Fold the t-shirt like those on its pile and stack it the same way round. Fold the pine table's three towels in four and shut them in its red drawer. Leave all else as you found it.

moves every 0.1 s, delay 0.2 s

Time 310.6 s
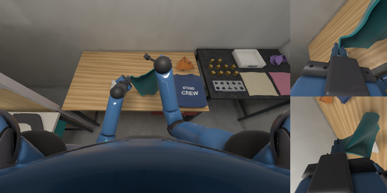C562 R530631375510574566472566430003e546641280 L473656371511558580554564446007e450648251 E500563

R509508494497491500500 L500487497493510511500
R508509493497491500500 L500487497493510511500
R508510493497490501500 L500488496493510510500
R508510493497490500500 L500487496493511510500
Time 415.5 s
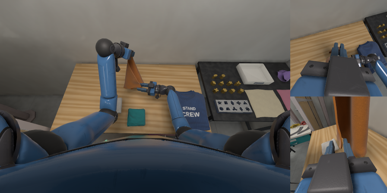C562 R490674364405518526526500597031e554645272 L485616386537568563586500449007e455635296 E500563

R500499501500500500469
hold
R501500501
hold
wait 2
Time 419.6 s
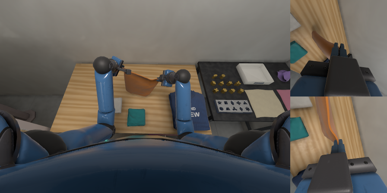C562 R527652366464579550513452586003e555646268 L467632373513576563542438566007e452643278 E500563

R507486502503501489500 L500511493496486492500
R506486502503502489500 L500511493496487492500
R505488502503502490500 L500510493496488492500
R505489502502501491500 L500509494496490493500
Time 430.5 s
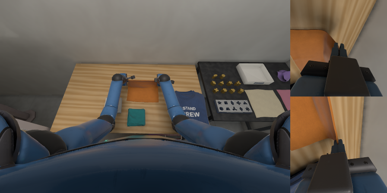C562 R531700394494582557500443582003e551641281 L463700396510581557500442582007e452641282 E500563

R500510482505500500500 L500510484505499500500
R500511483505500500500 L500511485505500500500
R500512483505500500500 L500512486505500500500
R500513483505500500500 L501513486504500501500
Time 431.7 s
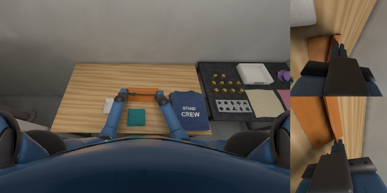C562 R531716371494569572500428569003e555647256 L463716377507568573500427568007e450647259 E500563

R501514485503500501500 L500514487503500501500
R501513487502500500500 L500513488503500500500
R500512489502500500500 L500512489
R500509492 L500510491
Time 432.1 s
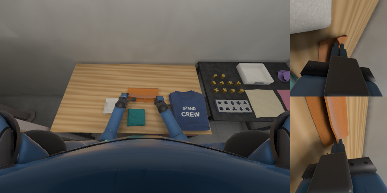C562 R531722364493566575500425566003e556648251 L463722371507565576500424565007e450647256 E500563

R500506495 L500506495
R500503498 L500503498
R500501499
L500499500501500500500
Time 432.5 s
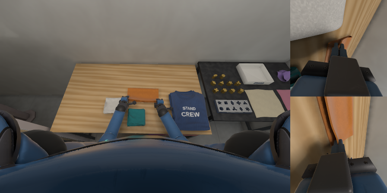C562 R531726361493564576500424565003e557648251 L463726368507564576500424564007e450647255 E500563

hold
hold
R500498501500500500514 L500499501500500500510
R500497502500500500521 L500498502500500500517
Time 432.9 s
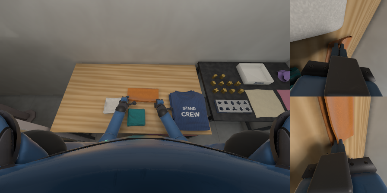C562 R531726361493564576500424565003e557648251 L463726368507564577500423564007e450647255 E500563

R500496503 L500497502
R500496504 L500496502
R501496502 L500497501
R501497499 L500498499
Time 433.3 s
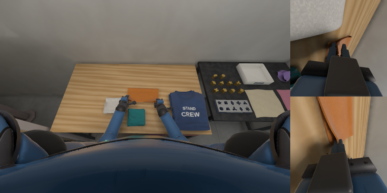C562 R531724362493565576500424565003e556648251 L463725369507564577500423564024e450647255 E500563

R501498495 L499499494
R501499490 L499499490
R501496485 L499496486
R501492483 L499492483
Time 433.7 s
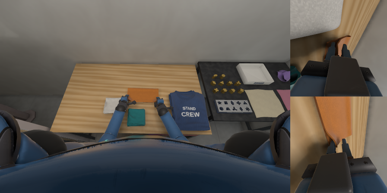C562 R532723361493565576500424565024e557648248 L463724367507564577500423564024e449648252 E500563

R502487484 L499487484
R502484487 L499483487
R500489493 L499489493
R500496498 L500497498
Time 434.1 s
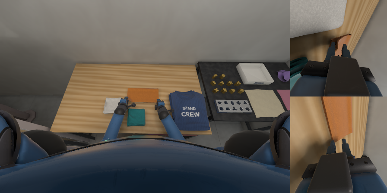C562 R532719354493564576500424565024e560647240 L463720360507564577500423564024e448647243 E500563

hold
R500501501
hold
hold
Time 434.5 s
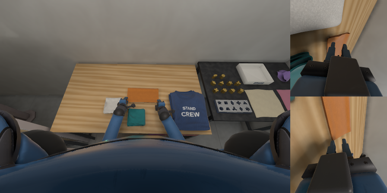C562 R532717353493565576500424565024e560647239 L463718359507564577500423564024e448647242 E500563

R500497499500501500500 L500497498499502502500
R500494498500502501500 L500495498498504503500
R501491497499503503500 L501492497497507504500
R502489496498505504503 L502489497496509506503
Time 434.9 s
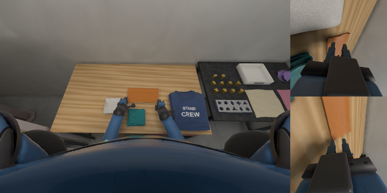C562 R532716353493564576501424565024e561647239 L463717359508565576504424565024e448647242 E500563

R503486496497506504500 L504487497495511507500
R503484496497506504505 L505486497494513508504
R504484495498506504500 L506485497494513508500
R505483495498506505504 L506485498494513508500
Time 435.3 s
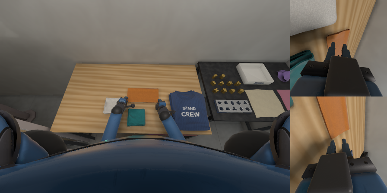C562 R533711351495567574510426567024e562646236 L464712357512570570520429568028e448647240 E500563

R506483496497506505500 L507486498494513508500
R507483496497506504500 L507487499494513509504
R508483496498506504500 L508488500494513509500
R510482496498506505500 L510487501494513508500
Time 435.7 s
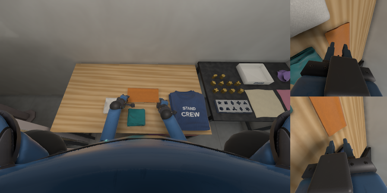C562 R536704349497569572521430568030e563646232 L467706356516578560542439568032e448647243 E500563

R514481496497506505500 L512486502493513508500
R517482496497506505500 L514486503493514508504
R519482496498506505500 L516487505494514508500
R521481496498506504500 L516488506494513508500
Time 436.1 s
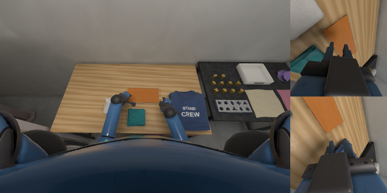C562 R541695347498572569533435568030e562645229 L472700357516586549563453562036e449648251 E500563

R522481496497506504500 L518488506494513508500
R523482496497507504500 L519488506494513508503
R523483496498507504500 L519490506494513508500
R523484496498506505500 L520492506494513508500
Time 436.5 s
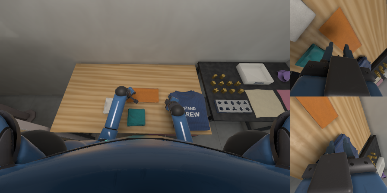C562 R550687345499575566544440567030e559645226 L479694359514592538580467550039e452647261 E500563

R523484496497506505500 L521493505494513508500
R523484496497506504500 L521493505494513508500
R523485496497506504500 L523494505494513508500
R524486496497506504500 L524495505494513509500
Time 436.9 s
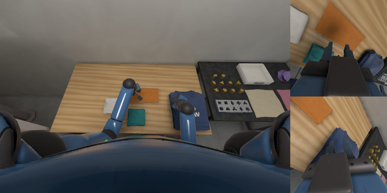C562 R561680343500577564555447565030e555645227 L488691362509596527592482535039e458644273 E500563

R526486496497507505500 L526495505494513509500
R526486496498507505500 L528495506494513508500
R524488496498505504500 L526496505494512507500
R520490497498504503500 L522497504495510506500
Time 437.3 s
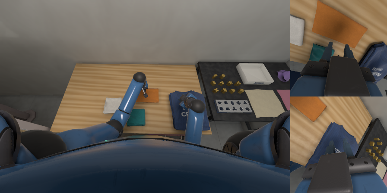C562 R572673341500580560565454561030e552646231 L500689364500599517599498516039e467639284 E500563

R515492498498504502500 L517498503497507504500
R511495498499503501500 L512499502498505503500
R505497499 L506499501
L501500499500501500500
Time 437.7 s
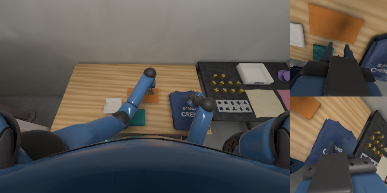C562 R580669340500581558570459558030e551646235 L508688366493599511600507502039e473634291 E500563

R500499499499500500500 L500500499
hold
R500500500
hold
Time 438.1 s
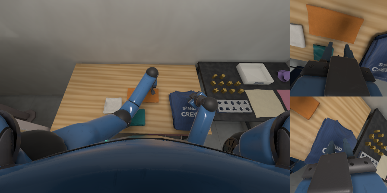C562 R581669340500582558571459558030e551646236 L510688366493599510600507500039e474634291 E500563

hold
B502496500
B508486501
B516474501
R505503503500500501500 L504501503 B520467501
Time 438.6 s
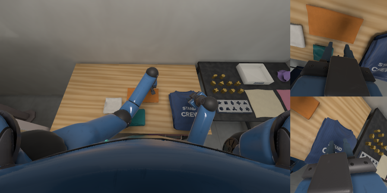C562 R581668340501582558570459558030e554646237 L510688366493599511600507501039e476634292 E500563

R507504505 B519468501
B513478501
hold
hold
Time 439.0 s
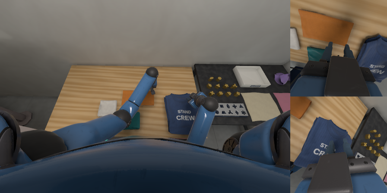C563 R579670339499582557571460558030e548646234 L508688365492599510600508500039e470634289 E500563

hold
hold
hold
hold
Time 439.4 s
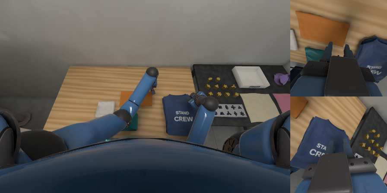C562 R582668340501582558571459558030e554646237 L511687367493599511600507501039e476634292 E500563

hold
hold
hold
hold
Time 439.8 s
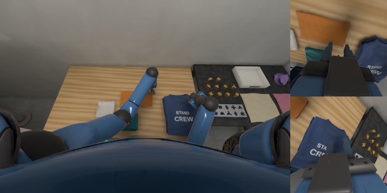C562 R580669339500582557571460558030e550646235 L509688365492599510600508500039e472634290 E500563

R498499498 L498500499 B500500500
R501507500e500506500 L501506500e500506500
R503516502e500515500 L503514501e500515500
R502522502e500520500 L502522501e500520500
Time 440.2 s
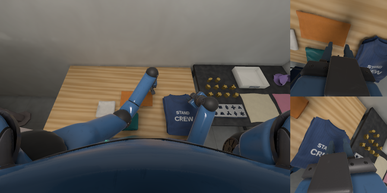C562 R581669340500582558571459558030e553647237 L510688367493599511600507501039e475635292 E500563

R500524501e500520499 L500525501e500520500
R498523499e499520499 L498523500e500520500
R498520498e500520499 L498520499e500520500
R499518499e500520500 L500518499e500520500
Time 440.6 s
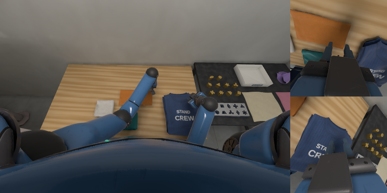C562 R580671340500582558571459558030e551648235 L509690366492599510600508500039e473635291 E500563

R501519500e500520501 L501519500e500520500
R502520501e500520501 L501520500e500520500
R501518501e500520501 L501518500e500520500
R500512500e501520502 L500512500e500519500
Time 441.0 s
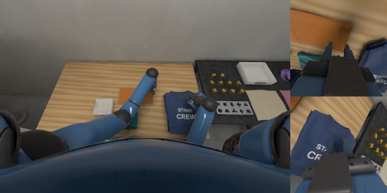C562 R581670340500582558571459558030e551647236 L510689366493599510600507501039e474635291 E500563

hold
hold
hold
hold
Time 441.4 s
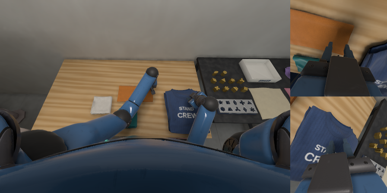C562 R581668340500582558571459558030e551646236 L510687366493599510600507501039e474634291 E500563

L500501500
L500501500
L502503499499500500500
L505505498
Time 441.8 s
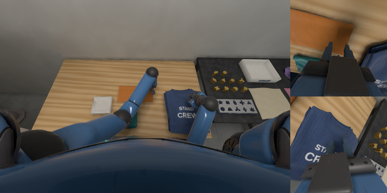C562 R581669340500582558571459558030e551646236 L510688366493599510600507501039e473634291 E500563

L507507498498499501500
L508510497497499502500
R500500500 L509513497496499502500
L509515498496499502500
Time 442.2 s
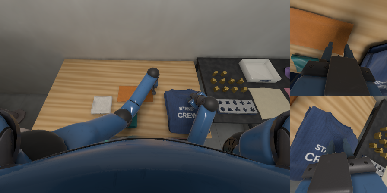C562 R581669340500582558571459558030e552646236 L512690365492599508600508501039e476632293 E500563

L507516497496499502500
L505516498497499501500
L503516499498499500500
L502516499499500500500
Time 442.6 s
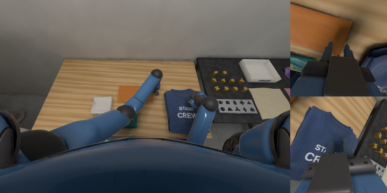C562 R581669340500582558571459558030e551646236 L516698364488599501599512502039e480628297 E500563

L501515500
L501513500
L500511500
L500507500
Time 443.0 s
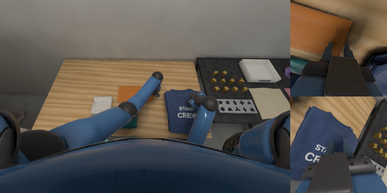C562 R581669340500582558571459558030e551646236 L516705364488599500599512502039e481626299 E500563

hold
L500501500
hold
hold
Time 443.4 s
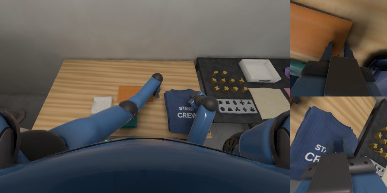C562 R581669340500582558571459558030e551646236 L516707364488599500599512502039e482625300 E500563

hold
L500502500
L500503500
hold
L500503500500500500491
hold
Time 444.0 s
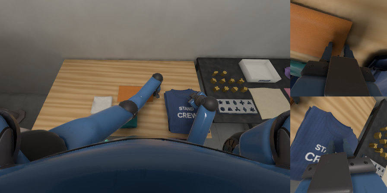C562 R581669340500582558571459558030e552646236 L517707364488599500599512502039e482625301 E500563

hold
L500503500500500499497
hold
hold
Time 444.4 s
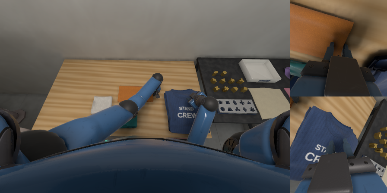C562 R581669340500582558571459558030e551646236 L516707364487599500599513502029e482625301 E500563

L500504499500500500490
hold
L500503499
hold
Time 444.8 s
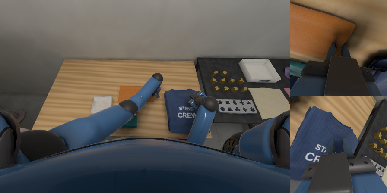C562 R581669340500582558571459558030e552646236 L516707364487599500599513502020e482624301 E500563

L500504499500500499490
hold
L501504499499500499496
hold
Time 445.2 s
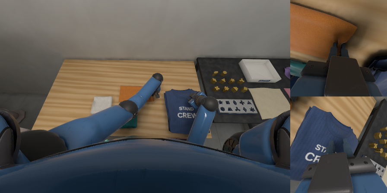C562 R581669340500582558571459558030e552646236 L516707364487599501599513502014e482625300 E500563

L500504499500500499494
hold
L500504499500500500494
L500504499499500500494
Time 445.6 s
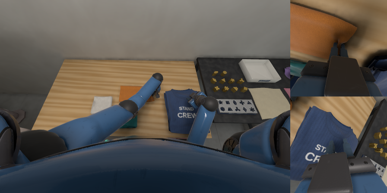C562 R581669340500582558571459558030e551646236 L516707364488599501599512502011e482625300 E500563

L501503499499500499495
L500503499500500499495
L500504499500500499495
hold
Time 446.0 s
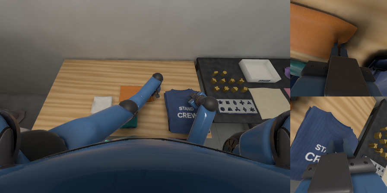C562 R581669340500582558571459558030e552646236 L517707364487599500599513502010e482625300 E500563

hold
L500500499500500498500
L499496498501500497500
L497491498502500495500
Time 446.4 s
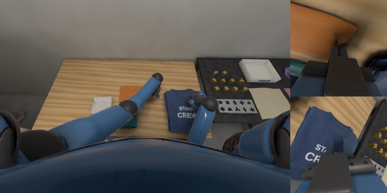C562 R581669340500582558571459558030e552646236 L517707364488599500599512502010e482625300 E500563

L496485499503501494500
L493481499504501493500
L491480499504500492500
L488481500504500492500
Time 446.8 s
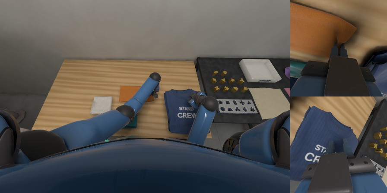C562 R581669340500582558571459558030e551646236 L515701364496600504600504502009e475632293 E500563

L487482500504500492500
L485484501503500492500
L484485501502501492500
L483487500502501493500
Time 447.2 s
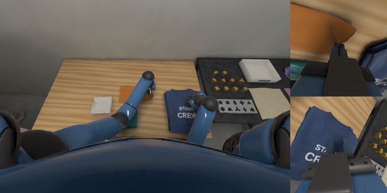C562 R581669340500582558571459558030e551646236 L510693364508599511600491502009e467638286 E500563

L482489500503500493500
L482490501502500494500
L484492501502500495500
L488495500501500496500
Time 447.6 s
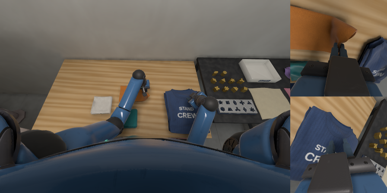C562 R581669340500582558571459558030e551646236 L502687364519597514598480501009e461641282 E500563

L492497500501500497500
L495498500
L499500500
hold
